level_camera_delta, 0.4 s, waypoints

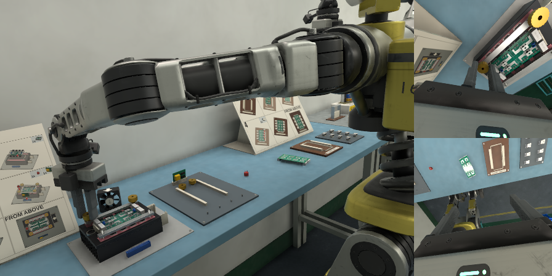R 393 66 1056, 0 100 0, 75 0 66, 110. L -306 351 639, 0 100 -1, 95 0 -32, 23. Base. Camera 428, -2 28 96, 100 7 0

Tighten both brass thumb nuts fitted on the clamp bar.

R500500500 L500500500500610500488 B500500500
